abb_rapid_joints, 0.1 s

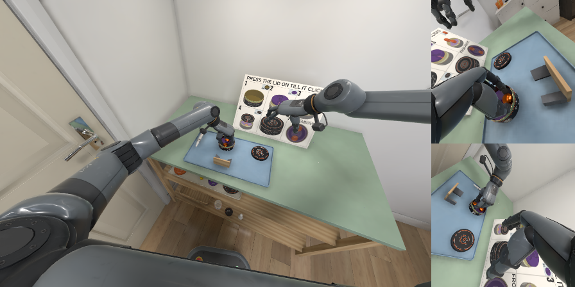R joints 113 78 -131 99 -35 20 116, 609 -196 1008, 26 -10 -96, 51 86 5, 96, tips 17 -13 122, 29 105 124, 6 107 124, -13 40 67. L joints 52 31 -49 75 84 -64 -45, 624 28 838, 0 -1 -100, -11 99 -1, 10, tips 17 -28 123, 25 -65 124, 6 -45 64, -14 -43 57. Torso joints 649. Base. Camera 128 11 1401, 65 9 -75, 14 -99 0
T_ROB_R: MoveAbsJ [112.6,77.9,-131.3,99.2,-35.2,20.2,116.4], vmax, fine, tool0;
T_ROB_R: g_MoveTo 96.0;
T_ROB_R: Set_thumb [17.0,-12.6,121.8];
T_ROB_R: Set_index [29.0,105.4,123.7];
T_ROB_R: Set_middle [5.6,107.0,124.4];
T_ROB_R: Set_ring [-13.1,40.0,66.7];
T_ROB_L: MoveAbsJ [52.3,31.0,-49.2,75.0,84.0,-64.0,-45.4], vmax, fine, tool0;
T_ROB_L: g_MoveTo 10.3;
T_ROB_L: Set_thumb [16.6,-28.0,123.4];
T_ROB_L: Set_index [25.1,-64.7,124.5];
T_ROB_L: Set_middle [5.6,-44.9,64.1];
T_ROB_L: Set_ring [-13.5,-42.8,56.9];
Set_torso [649.0];
Set_base [0.0,0.0,0.0];

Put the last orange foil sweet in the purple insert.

T_ROB_R: Set_thumb [17.0,-12.8,121.7];
T_ROB_R: Set_index [28.5,105.7,123.2];
T_ROB_R: Set_middle [5.6,107.2,124.4];
T_ROB_R: Set_ring [-13.1,39.9,66.8];
T_ROB_L: MoveAbsJ [52.3,30.9,-49.2,74.9,84.1,-64.1,-45.7], vmax, fine, tool0;
T_ROB_L: g_MoveTo 0.0;
T_ROB_L: Set_thumb [17.1,-29.0,122.9];
T_ROB_L: Set_index [25.1,-63.7,124.0];
T_ROB_L: Set_middle [5.6,-45.0,64.1];
T_ROB_L: Set_ring [-13.3,-42.9,56.9];
